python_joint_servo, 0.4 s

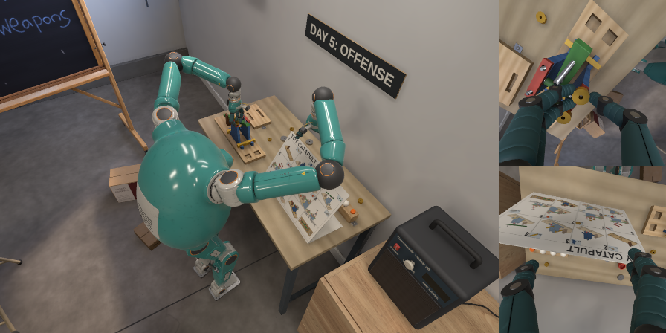R joints 110 73 -66 98 111 -105 -36, 453 -239 339, 0 0 -100, 0 100 0, 126, tips 0 -75 146, 12 74 147, -12 74 147. L joints 111 78 -94 120 -79 76 -95, 414 231 177, 3 1 -100, -93 -38 -4, 18, tips 0 17 145, 12 -18 146, -12 -17 146. Torso joints 463. Base. Camera -309 -760 1204, 42 51 -75, 77 -64 -1
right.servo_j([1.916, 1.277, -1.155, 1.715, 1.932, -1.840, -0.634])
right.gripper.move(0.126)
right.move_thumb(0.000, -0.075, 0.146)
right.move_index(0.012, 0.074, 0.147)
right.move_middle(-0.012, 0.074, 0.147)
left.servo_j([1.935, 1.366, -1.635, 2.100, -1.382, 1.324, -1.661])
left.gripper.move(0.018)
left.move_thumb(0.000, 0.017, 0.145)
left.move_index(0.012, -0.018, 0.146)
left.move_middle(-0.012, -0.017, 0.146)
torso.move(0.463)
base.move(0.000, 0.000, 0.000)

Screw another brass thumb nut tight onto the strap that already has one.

left.servo_j([1.969, 1.339, -1.673, 2.080, -1.363, 1.330, -0.937])
left.gripper.move(0.022)
left.move_thumb(0.000, 0.019, 0.145)
left.move_index(0.012, -0.020, 0.146)
left.move_middle(-0.012, -0.019, 0.146)
